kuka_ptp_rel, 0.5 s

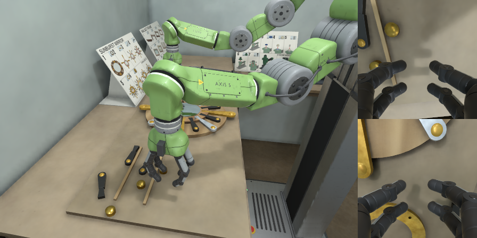R joints 1 30 10 63 134 129 125, 600 -206 890, 0 -1 -100, 99 12 0, 29, tips 19 -23 146, 18 22 146, -18 23 147, -18 -22 147. L joints 30 5 41 57 48 -131 8, 481 434 887, 0 -1 -100, -99 16 0, 31, tips 19 24 146, 18 -23 147, -18 -23 147, -18 23 147. Torso joints 774. Base. Camera 386 832 1304, 15 -84 -52, -98 -17 0

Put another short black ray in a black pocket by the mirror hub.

R: PTP_REL {A1 -0.55, A2 -2.31, A3 1.69, A4 2.57, A5 -1.87, A6 2.48, A7 -1.10}
R: GRIP(28.5)
L: PTP_REL {A1 1.06, A2 -1.18, A3 0.76, A4 0.99, A5 0.84, A6 -0.54, A7 -0.59}
L: GRIP(30.7)
SET_base({forward 81.0, left -63.3, turn_left 0.11})
